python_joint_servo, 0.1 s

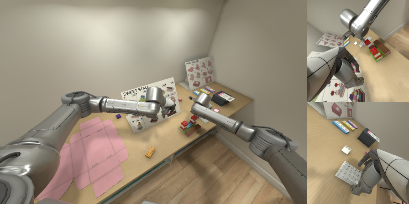R joints 55 36 -63 75 29 -84 98, 777 -273 30, 0 0 -100, 69 -73 0, 45, tips 12 9 133, 16 94 134, 7 47 80, -11 43 72. L joints 66 41 -74 116 42 -64 48, 617 -1 141, 7 6 -100, -71 70 -1, 21, tips 14 -25 134, 17 -77 136, 7 -47 80, -11 -43 71. Torso joints 714. Base. Head 9 40. Camera 141 13 642, 76 12 -64, 16 -99 0
right.servo_j([0.957, 0.629, -1.104, 1.306, 0.505, -1.463, 1.717])
right.gripper.move(0.045)
right.move_thumb(0.012, 0.009, 0.133)
right.move_index(0.016, 0.094, 0.134)
right.move_middle(0.007, 0.047, 0.080)
right.move_ring(-0.011, 0.043, 0.072)
left.servo_j([1.146, 0.720, -1.285, 2.020, 0.730, -1.109, 0.843])
left.gripper.move(0.021)
left.move_thumb(0.014, -0.025, 0.134)
left.move_index(0.017, -0.077, 0.136)
left.move_middle(0.007, -0.047, 0.080)
left.move_ring(-0.011, -0.043, 0.071)
torso.move(0.714)
base.move(0.000, 0.000, 0.000)
head.move(0.163, 0.694)

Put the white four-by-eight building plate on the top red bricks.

right.servo_j([0.954, 0.620, -1.134, 1.280, 0.503, -1.430, 1.737])
left.servo_j([1.146, 0.720, -1.285, 2.019, 0.729, -1.109, 0.843])
left.move_thumb(0.015, -0.024, 0.134)
left.move_index(0.016, -0.077, 0.136)
